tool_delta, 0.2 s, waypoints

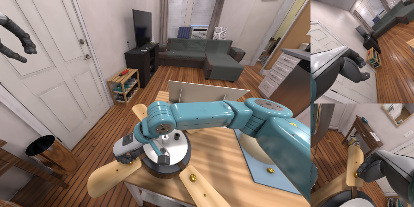R -94 391 163, -2 100 1, -100 -2 -8, 0, tips 14 42 122, 21 50 123, 4 52 123. L -388 78 334, -1 94 34, 5 34 -94, 26, tips 15 -26 124, 21 -68 125, 5 -68 125. Base. Head 0 39. Camera 544, 0 63 78, 100 0 0

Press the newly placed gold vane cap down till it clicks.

R500498515501500500500t501499500i500501500m500502501 L499499501500500500499t500500500i500499500m500501500 B500500500 E500500
